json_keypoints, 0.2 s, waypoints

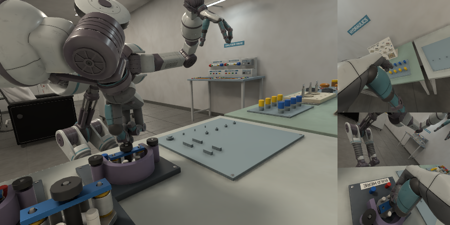R 596 -353 59, 1 1 -100, -36 93 0, 0, tips 30 54 100, 26 59 153, 9 54 93. L 538 380 347, 0 0 -100, -100 0 0, 119, tips 22 14 152, 30 -130 154, 6 -130 154. Camera 940 -677 241, -55 80 -23, 83 55 -7
{"right": {"points": [595.1, -353.4, 179.2, 599.7, -362.0, 59.2, 592.5, -343.4, 59.3], "thumb": [29.6, 54.2, 99.9], "index": [25.9, 59.1, 153.4], "middle": [8.8, 54.3, 92.8]}, "left": {"points": [538.2, 380.0, 467.5, 469.0, 380.2, 347.4, 608.0, 380.2, 347.6], "thumb": [21.5, 13.6, 151.9], "index": [29.9, -129.6, 153.6], "middle": [5.8, -130.1, 154.5]}}

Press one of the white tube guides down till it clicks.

{"right": {"points": [595.9, -354.2, 165.2, 600.4, -363.1, 45.2, 593.1, -344.4, 45.3], "thumb": [29.9, 55.4, 99.7], "index": [25.7, 59.1, 153.8], "middle": [8.8, 54.3, 92.7]}, "left": {"points": [538.7, 379.8, 467.1, 469.3, 379.9, 347.0, 608.3, 380.0, 347.2]}}
